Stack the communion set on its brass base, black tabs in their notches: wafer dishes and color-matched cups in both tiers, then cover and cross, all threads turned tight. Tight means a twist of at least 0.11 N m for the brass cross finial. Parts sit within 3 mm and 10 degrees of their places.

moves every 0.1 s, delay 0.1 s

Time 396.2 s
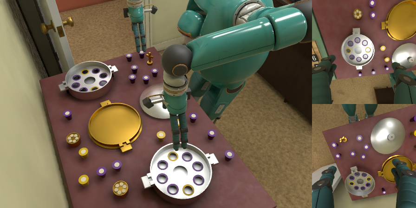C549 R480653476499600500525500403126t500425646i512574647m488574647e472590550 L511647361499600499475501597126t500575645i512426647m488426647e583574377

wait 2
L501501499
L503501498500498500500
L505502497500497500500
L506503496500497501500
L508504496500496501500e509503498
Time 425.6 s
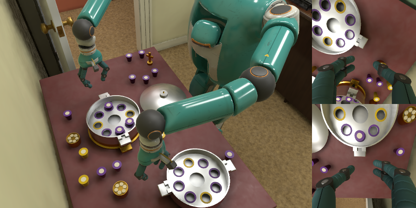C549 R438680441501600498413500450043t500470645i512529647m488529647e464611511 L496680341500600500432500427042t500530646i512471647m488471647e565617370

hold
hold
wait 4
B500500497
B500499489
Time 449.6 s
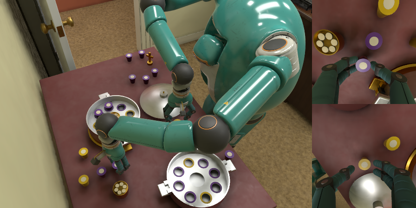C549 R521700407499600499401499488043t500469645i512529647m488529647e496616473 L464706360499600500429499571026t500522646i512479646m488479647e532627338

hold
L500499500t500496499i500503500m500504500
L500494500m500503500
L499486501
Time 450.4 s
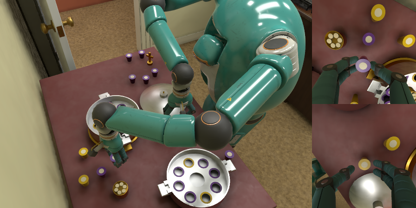C549 R521700407499600499401499488043t500469645i512529647m488529647e496616473 L462693363498600500429499571025t500521645i512479646m488479647e532620337

L495486512500493500500
L495489512500486500500
L493490518500479499500
L489488526500473500500e485493516
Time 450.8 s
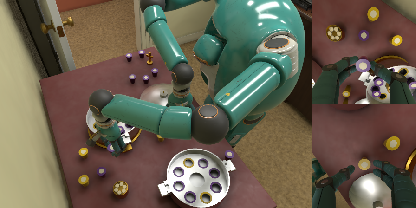C549 R521700407499600500401499488043t500469645i512529647m488529647e496616473 L460688369499600500417499556025t500521645i512479646m488479647e528618341

L486489534500470500500e481493521
Re501497499 L484490538500470500500
L486493534500473500500
L489494527500477500500
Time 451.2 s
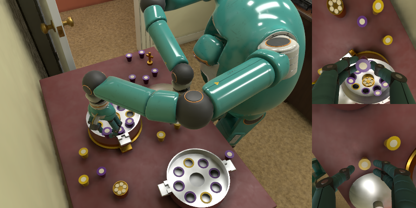C549 R521700407499600500401499488043t500469645i512529647m488529647e497615473 L454683384499600499401499515025t500521645i512479646m488479647e520616351

R500501500 L493499518501482500500
L495501511500487500500
L496507509500493500500
L496513510
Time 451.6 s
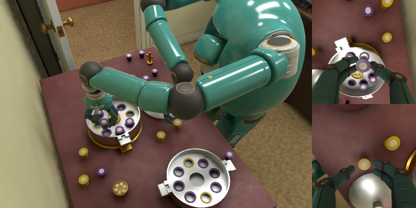C549 R521700407499600500401499488043t500469645i512529647m488529647e497615473 L451684391499600500400499495025t500521645i512479646m488479647e517617356

L497513506
L499510502
L500506500
L500503500
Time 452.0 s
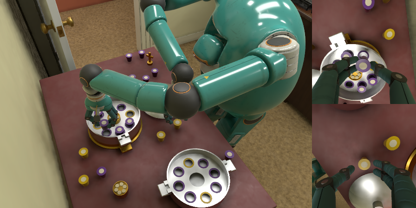C549 R521700407499600499401499488043t500469645i512529647m488529647e497615473 L450689392499600500400499495025t500521645i512479646m488479647e516619358

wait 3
L500500500
R500501500 L500501500
R500505501 L500507500500500499500
R499510501501500499500 L500513500501500498500
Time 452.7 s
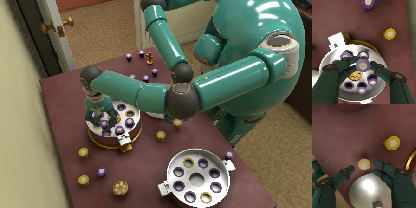C549 R521701407499600499401499488043t500469645i512529647m488529647e497616473 L450690392500600500400500495025t500521645i512479646m488479647e516620358

R499514501 L500517501
R500515500500500500500t500504500i500496500m500495500 L500518500
R500511500t500512500i500488500m500487500 L500515500
R500507500t500512500i500488500 L500509500t500498500i500501500
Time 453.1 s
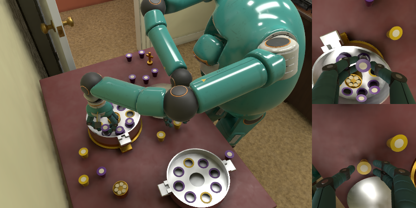C549 R521707407500600500401500489029t500476646i512523647m488522647e497620472 L450698392501600501400501495025t500521645i512479646m488479647e515624360

Rt500502500i500498500m500497499 L500505500t500499500m500501500
Rt500503499i500498499m500497499 Lt500501500i500499500m500499500
Lt500502500i500498500m500498500
R500499501t500505499i500496499m500495499 Lt500503500i500496500m500496500
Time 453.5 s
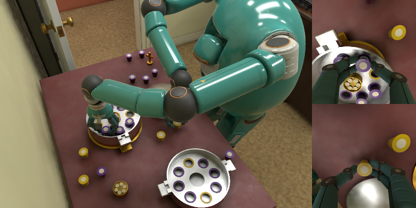C549 R521707407500600500401500489024t500479645i512521646m488519647e497620472 L450699392501600501400501495028t500523646i512478646m488478647e515625360

R500493501 L500500500t500503500
R499485500 L500499500i500498500
R494475500 L500494500t500502500m500498500
R489469501 L500487499
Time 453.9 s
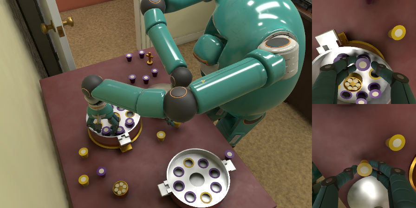C549 R520701408500600500401500489024t500479645i512520646m488519647e496617474 L450698392501600501400501495033t500525646i512475646m488475647e515624360

R488475502500502500500e496482507 L498479495i500499500
R487484503500505500500 L497475490t500504500i500496500m500497500
R483489503500511500500 L497481488499504500500t500505500i500495500m500496500
R476489503500517500500 L496491487497509501500t500504500
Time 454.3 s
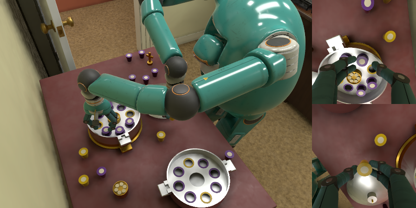C549 R514692409500600500400500497024t500479645i512520646m488519647e494611477 L449688389501600500400501497039t500529646i512473647m488473647e516620358

R463489506501522500500 L494498480495514502500
R452488508501526500500 L491500469494517503500
R446488509500527500500 L487502458493521503500
R446487509500527500500e495494513 L485504450492525503500
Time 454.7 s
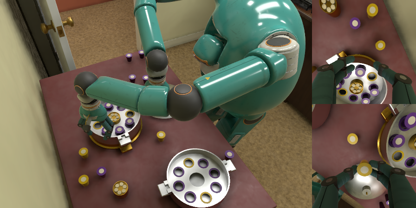C549 R494687412500600500406500534024t500479645i512520646m488519647e491609484 L445688376496600492403498523043t500531646i512470647m488471647e517619355

R453489508500523500500e498494508 L485505448491526504500
R463491506500519501500 L487504451492525504500
R475495504500516501500 L490503461493521503500
R484500503500513500500 L493505472494517502500
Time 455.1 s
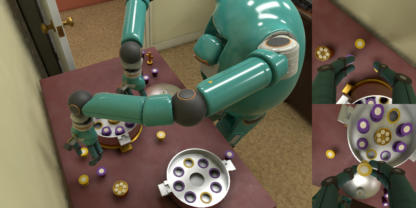C549 R478683415500600500421500561024t500479645i512520646m488519647e491608487 L439690355486598483417498556043t500531646i512470647m488471647e520620352

R487507502500507500500 L494505481496513502500
R487513502 L496506487497508502500
R492513501 L497513490498504501500
R497510501500500501500 L497519491
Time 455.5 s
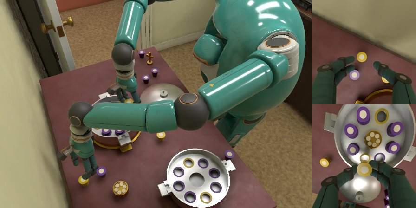C549 R473687416501600500425500566024t500479645i512520646m488519647e491612486 L437693348482596481426500567043t500531646i512470647m488471647e520622351

R500506500 L498517494
R501503500 L499510497
L500506500
R500501500
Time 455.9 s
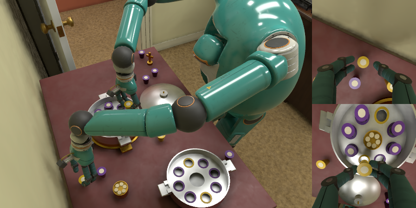C549 R473689416500600500425500566024t500479645i512520646m488519647e491612486 L437699346482596481426500567043t500531646i512470647m488471647e520625352

hold
L499500500
hold
hold
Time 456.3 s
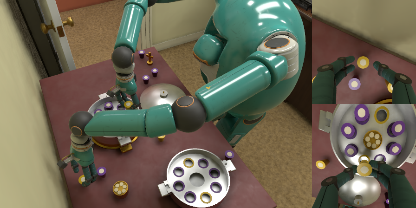C549 R473689416500600500425500566024t500479645i512520646m488519647e491613486 L437699346482596480426500567043t500531646i512470647m488471647e520626353

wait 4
L500499500
hold
hold
hold
R500507500500500499500 L500506500
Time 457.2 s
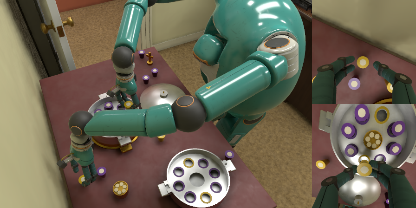C549 R473689416500600500425500566024t500479645i512520646m488519647e491613486 L436699346482596480426499567043t500531646i512470647m488471647e520626352

R501514500 L501511501
R501520500 L501515501
R500519500 L500514500t500495500i500504500m500505500
R500516501 L500511500t500488500i500512500m500513500
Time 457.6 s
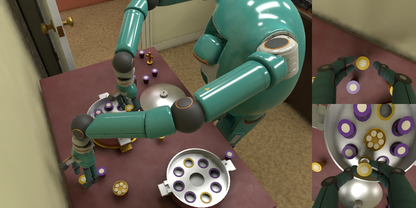C549 R473697416501600500425500566024t500479645i512520646m488519647e491617485 L437705346482596480426500567042t500530646i512471647m488471647e519629354

R500510501t500503499i500498500m500497499 L500506500t500488500i500512500
R500505500t500501500i500499500m500499500 Lt500498500i500501500m500502500
Rt500499500i500501500m500501500 L500501500t500498499i500501499m500501499
R500501500t500498500i500502500m500502500 L500501500t500497498
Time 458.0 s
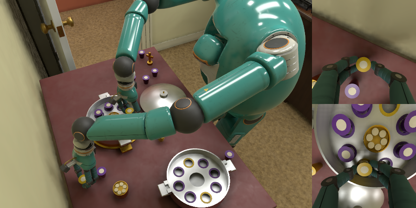C549 R473700416501600500425500566025t500478646i512520647m488519647e491619485 L437706346482596480426500567028t500523646i512477647m488479647e519630354

Rt500497500i500504500m500504500 L500499500t500494499i500505499m500505499
Rt500496500i500504500m500504500 L500493500m500504499
R500499500m500505500 L500485502
R500493500 L501475510
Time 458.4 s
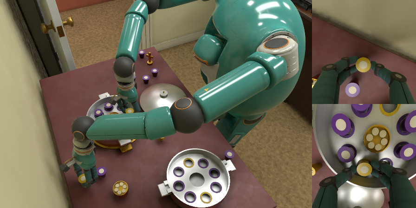C549 R473699416501600500425500566034t500474646i512525647m488524647e491619485 L437702347482596480426499567025t500521646i512478647m488480647e519628353

R500485501 L502469521500499500500
R500477507e496481510 L503471536
R499475514t500497500i500504500m500503500e494478517 L504477550500499499500
R498483520500496500500t500496500m500504500e494485521 L504480556500498499500
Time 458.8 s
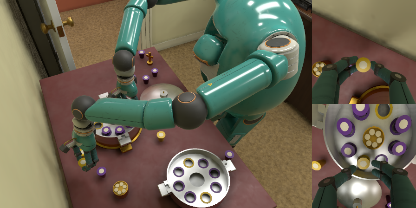C549 R473691419500600500425500566036t500473646i512526647m488526647e489613489 L438691362482596480425500566025t500521646i512478647m488480647e519620353

R498493524500492500500i500504500 L503480557501498500500
R497499536500490500500 L504481557501498500500
R496503548500489500500 L505484556
R494504557500487499500 L503487552500499500500
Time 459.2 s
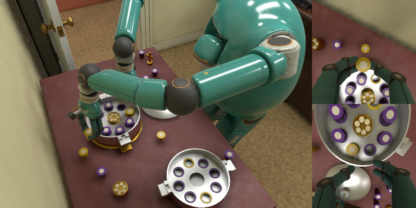C549 R472690434500600500416500555043t500470646i512529647m488529647e487610505 L440683386482596480423499564025t500521646i512478647m488480647e514615361

R494504560500486499500e499494554 L503493546500499500500
R495504561500486500500e503493554 L502507532
R495503560501486500500e507495553 L502518518
R495504561501486499500e511497552 L501519507
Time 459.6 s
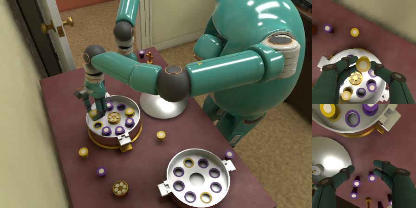C549 R469691461500600500406500535043t500469646i512529647m488530647e488608529 L441685401483596480423499564025t500521646i512478647m488480647e511617370

R494504560500486500500e515496550 L500511502
R494504560500486500500 L500506500
R495504561501486500500 L500505500
R495504561500486500500
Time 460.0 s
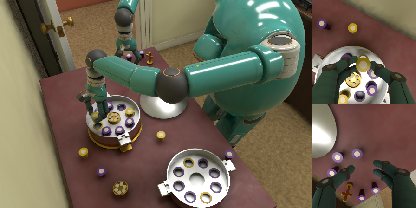C549 R467693488500600500401500515043t500469646i512529647m488530647e496607551 L441689402483596480423499564025t500521646i512478647m488480647e510619370

R495504558500487500500 L500500500
R495503549500488500500e520496528
R496503537501490500500
R497505525501494500500
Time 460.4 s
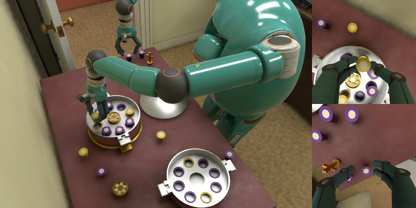C549 R465694509500600500400500497043t500469646i512529647m488530647e505605565 L441689402483596480423499564025t500521646i512478647m488480647e510619370

R499509517500497500500
R499510509500498500500
R500510504
R499507501
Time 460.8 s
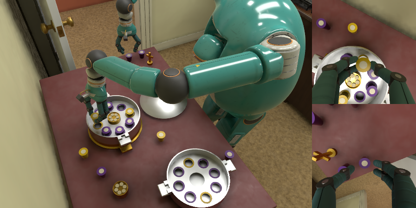C549 R465699515500600500400500493043t500469646i512529647m488530647e507607567 L441689402483596480423499564025t500521646i512478647m488480647e510619370

R499504500
R500502500 L500500500500499500500
hold
hold
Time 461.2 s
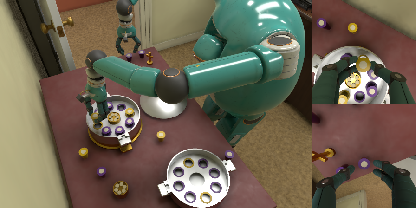C549 R465700515500600500400500493043t500469646i512529647m488530647e507608567 L441689402483596480422499563025t500521646i512478647m488480647e510619370

R500505499 L500507500502500498500
R500511499 L501514499504500497500
R500515500 L501518499503500498500
R499514500t500505500i500495500m500495500 L500517500
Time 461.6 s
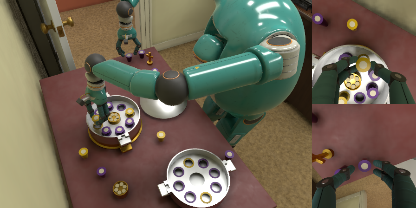C549 R465704514500600500400500494043t500469646i512529647m488530647e506610566 L441694402486598484422499563025t500521646i512478647m488480647e510622371

R500510500t500513500i500488500m500487500 L500514500
R501507500i500488500 L500509500t500497499i500502500m500502500
Rt500503499i500497499m500497499 L500505500t500499500i500501500m500501500
Rt500503499i500497499m500497499 L500503500t500501500i500499500m500499500
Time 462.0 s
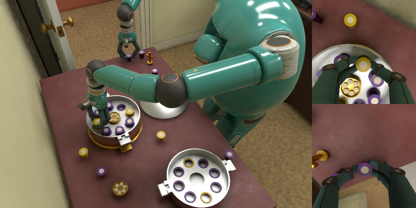C549 R465707514500600500400500494025t500478646i512521647m488521647e505612565 L441698402486598484422499563026t500521646i512478647m488480647e510624371

Rt500505498i500496499m500496499 Lt500502500i500498500m500498500
R500499500 Lt500503500i500497500m500497500
R500493500 L500500500t500504500i500496500m500496500
R499486497 L500499500t500504500
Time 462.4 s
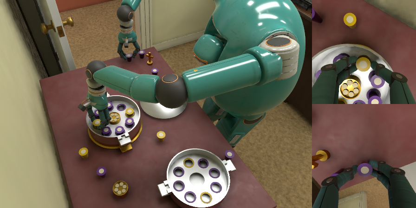C549 R465706514500600500400500494023t500479645i512520647m488520647e505611566 L441699402486598484422499563031t500524646i512475647m488477647e510625371

R499482486 L500494500i500499500
R500482472e490491486 L501487500i500501500
R500484457e482494475 L505479497
R499486447e478498466 L512474493t500503500i500498500m500496500
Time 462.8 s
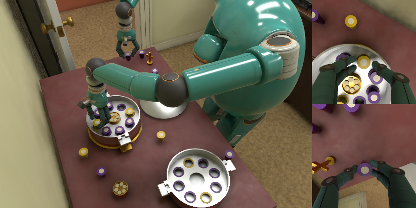C549 R464698500500600500400500493023t500479645i512520647m488520647e501608560 L443692401485598484422499563035t500527646i512474647m488475647e511621369

R499488441e477500461 L524480485501500499500t500511500i500489500m500488500
R499487440e478499457 L536491479503500497500t500519500i500480500m500480500
R500488440e480500455 L545500475503500496500t500525499i500475499m500475499
R499487440e483500454 L548500473503500497500t500522499i500478499m500478499
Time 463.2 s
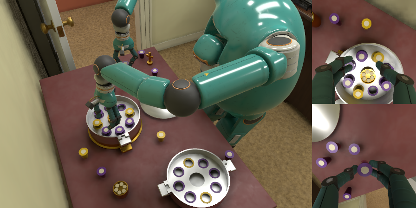C549 R464693477500600500400500494023t500479645i512520647m488520647e491608541 L457688393488598486422499563070t500544646i512457647m488457647e519616353

R499487441e487500451 L549500473503500497500e533490457
R500487441e490500449 L550502472503501497500
R499487441e494499448 L548501473503501497500t500502500i500497500
R500488441 L549502473503500497500
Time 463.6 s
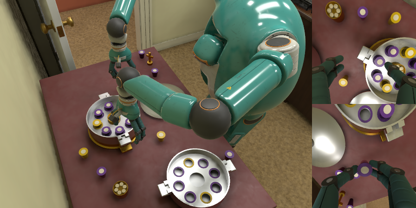C549 R463687451500600500400500494023t500479645i512520647m488520647e487608519 L478688381491599491423499564097t500558646i512444646m488444646e534613335

R499488442 L549502473503500497500
R499490446 L549501473503500497500
R500500459 L549501473503500496500
R500510473 L548501473503500497500
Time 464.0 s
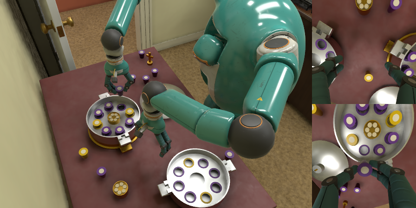C549 R463684428500600500400500494023t500479645i512520647m488520647e488610497 L500689369495600495423499564098t500558646i512443646m488444646e554609323

R499514487 L547502474503500497500
R499511496 L544502476503500497500
R500507500 L534506481
R500504500 L523510487501500498500
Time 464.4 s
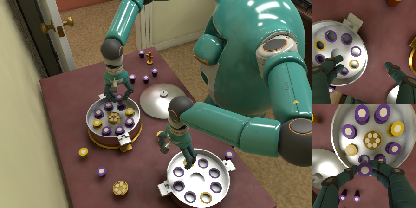C549 R463689425500600500400500494023t500479645i512520647m488520647e489614493 L518691359498600499423499564098t500558646i512443646m488444646e574604317

L512511494
R499501500 L504509497
L500506499
L499503500
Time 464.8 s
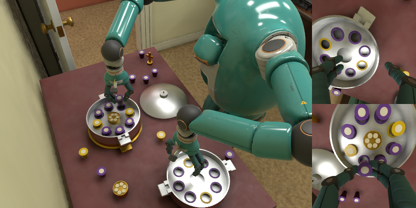C549 R463689425500600500400500494023t500479645i512520647m488520647e488614493 L522695357499600499423500564098t500558646i512443646m488444646e576605317

hold
L500501500
hold
L500500500
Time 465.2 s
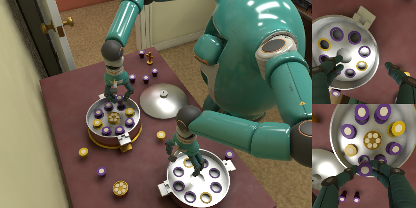C549 R463689425500600500400500494023t500479645i512520647m488520647e489614493 L522695357499600499423500564098t500558646i512443646m488444646e576605317

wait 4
R501507501499500502500e500498502 L500505500
R502514501498500503500 L500512500
R502518501499500502500 L500521501
R501520500 L500527501e489511500
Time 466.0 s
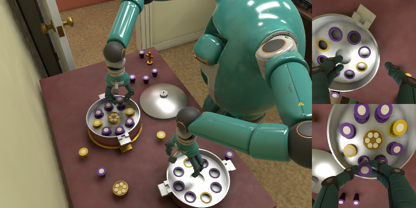C549 R463693425497600498400497494023t500479645i512520647m488520647e488615494 L521699357499600499423500564098t500558646i512443646m488444646e574607317

R500516500 L500524500501500501500e493509500
R500510500t500503499i500497499m500497499 L500517500t500494500i500505500m500505500e496507500
R500504500t500501500i500499500m500499500 L500511500t500486500i500512500m500513500
R500502500t500499500i500501500m500501500 L500507500i500512500m500513500
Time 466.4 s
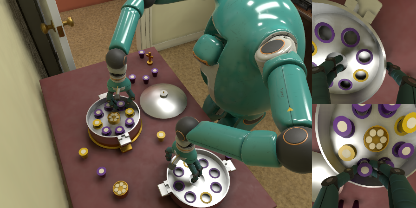C549 R463699425497600499400497494023t500479645i512520647m488520647e488618493 L521708357499600500423499564093t500555646i512445646m488446646e571611317

Rt500498500i500502500m500502500 Lt500492500i500512500m500512500
Rt500497500i500504500m500504500 Lt500507500i500501500m500501500
Rt500496500i500505500m500505500 Lt500494500i500509500m500509500
Lt500479498i500517499m500517499
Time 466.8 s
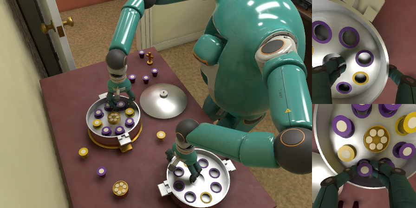C549 R463699425497600499400497494029t500477646i512523647m488522647e489619493 L521709357499600500423499564081t500551646i512453646m488454646e571611317

R500500500 Lt500468496i500525497m500525497
Rt500499500 Lt500470496
Lt500466493i500528495m500529494
Rm500501500
Rm500502499
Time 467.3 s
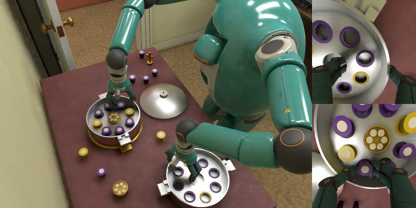C549 R464699425497600499400497494034t500474646i512525647m488525647e488618493 L521709357499600500423499564074t500548646i512457646m488457646e571611317

Ri500501499 Lm500528495
hold
hold
hold
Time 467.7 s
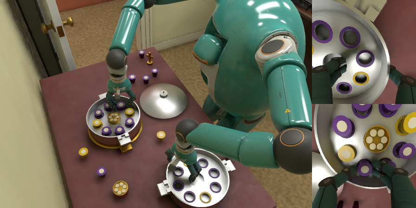C549 R464699425497600499400497494034t500474646i512525646m488525646e488618493 L521709357499600500423499564074t500548645i512457646m488457646e571611317

R500494500 L500494500
R500486500i500501501 L500487500500499500500
R503478505i500500501m500500501 L498475502
R508475515t500496500i500503501m500504501 L496465504499500499500
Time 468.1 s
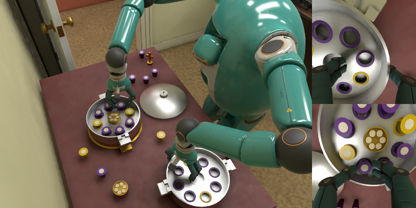C549 R464695425497600498400497494035t500474646i512526646m488526646e488615495 L521706357499600500422499563074t500548645i512457646m488457646e573609317

R516482529i500503500m500503500 L492462510
R523493541500500499500e495483542 L488465515
R527500548m500501500 L488475515
R528502551501500499500 L490486511499502499500
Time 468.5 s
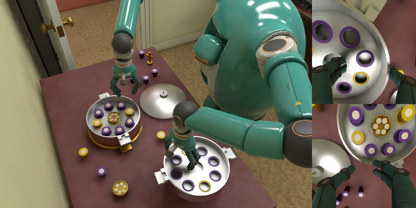C549 R471689439497600498400497494042t500470646i512529647m488529646e486607513 L517691362499600500422499563074t500548645i512457646m488457646e571605318

R529502552501500498500 L493492507499505500500
R530503551 L494495506500508500500
R530503551e511491546 L493495509500512499500
R529503551501500499500 L490494512499516499500
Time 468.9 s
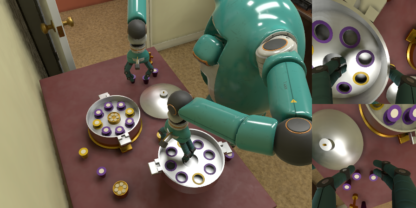C549 R484690462498600499400498494042t500470646i512529647m488530647e490604535 L514688365499600500429499570074t500548645i512457646m488457646e567605319

R527504549 L485494517499518499500
R526507545501500498500 L481496521499519499500e471503509
R519514533 L477497526499520499500e465504512
R510520519 L475497528499520499500e464506514
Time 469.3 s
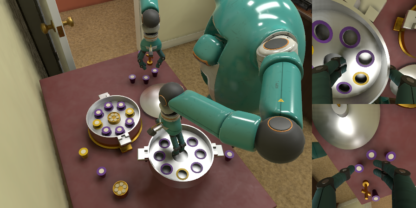C549 R496692482499600499400499494043t500470646i512529647m488530647e497603551 L507686373499600499451500587074t500548645i512457646m488457646e555607323

R505519509 L474499530500520499500e463508517
R501511503 L473496530500519500500e465505519
R501507501 L474497530499519500500e466505521
R500504500 L474497530499520500500e468505523
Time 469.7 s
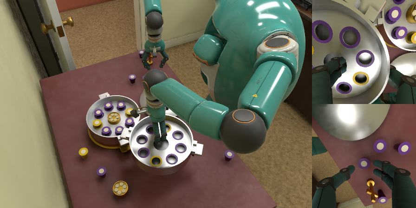C549 R498700485500600500400500494043t500470646i512529647m488530647e497607552 L494685388500600500482500598074t500548645i512457646m488457646e539610331

L474497530499520500500e470504524
L474498529499519500500e471504525
L474498529499519500500e472504527
L474496530499519500500e475502528
